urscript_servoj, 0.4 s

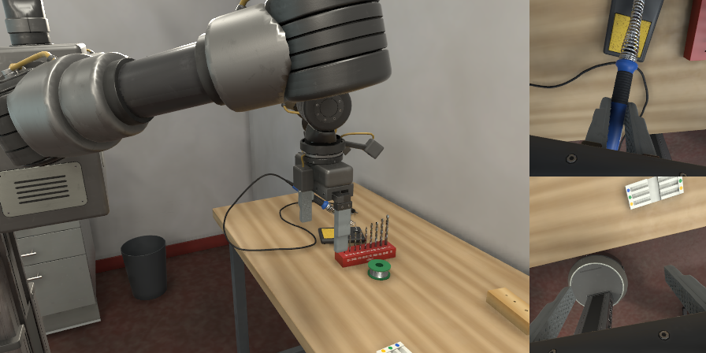R joints 108 45 -103 120 -84 11 164, 459 -296 1105, 0 0 -100, 0 -100 0, 110. L joints 94 -10 -139 37 -67 44 119, 645 112 992, -12 5 -99, -37 -93 0, 18. Torso joints 842. Camera 153 -851 1416, 33 89 -32, 93 -36 -4
servoj([1.8798, 0.7788, -1.7941, 2.0901, -1.4593, 0.1879, 2.8683]) # right
rq_move(0) # right
servoj([1.6381, -0.1743, -2.4225, 0.6391, -1.1673, 0.7691, 2.0799]) # left
rq_move(213) # left
set_torso([0.842])

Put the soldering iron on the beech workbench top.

servoj([1.8804, 0.7781, -1.7934, 2.0947, -1.4594, 0.1875, 2.8736]) # right
servoj([1.7167, -0.0246, -2.2213, 0.9465, -1.2155, 0.5600, 2.1707]) # left
rq_move(255) # left
